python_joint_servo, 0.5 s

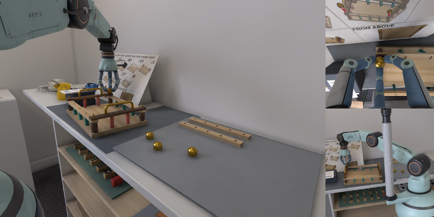R joints -42 62 36 -5 76 169, 504 468 95, 0 0 -100, -58 -81 0, 22, tips 0 -18 146, 16 10 146, -16 9 146. Torso joints 280. Base. Camera 33 -362 284, 69 66 -30, 70 -71 3
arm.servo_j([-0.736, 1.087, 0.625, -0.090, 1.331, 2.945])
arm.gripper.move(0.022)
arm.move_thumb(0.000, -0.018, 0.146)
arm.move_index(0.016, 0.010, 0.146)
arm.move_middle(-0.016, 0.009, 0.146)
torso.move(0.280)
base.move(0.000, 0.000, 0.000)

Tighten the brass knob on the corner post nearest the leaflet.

arm.servo_j([-0.738, 1.074, 0.629, -0.093, 1.338, 2.641])
arm.gripper.move(0.024)
arm.move_thumb(0.000, -0.021, 0.146)
arm.move_index(0.019, 0.011, 0.146)
arm.move_middle(-0.018, 0.011, 0.146)
